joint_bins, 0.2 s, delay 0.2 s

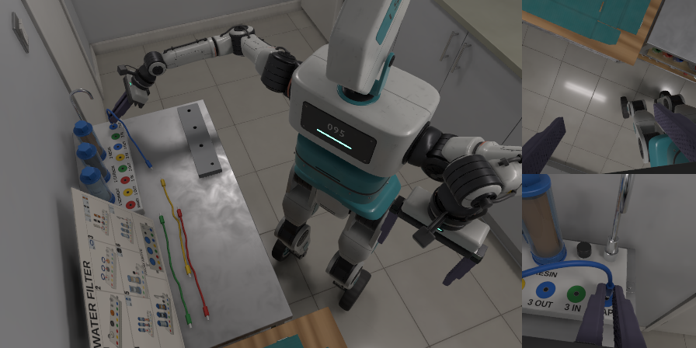R joints 121 127 -119 94 69 -43 4, 322 -752 928, 61 -37 -70, -51 -86 0, 11. L joints -7 130 39 109 137 -99 39, 325 297 1228, 0 0 -100, 0 -100 0, 128. Torso joints 395. Base. Camera 770 267 1962, -46 -36 -81, -63 78 0

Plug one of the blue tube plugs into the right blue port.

129 128 124 126 128 131 128 1 128 128 128 128 128 128 128 255 128 128 128 128
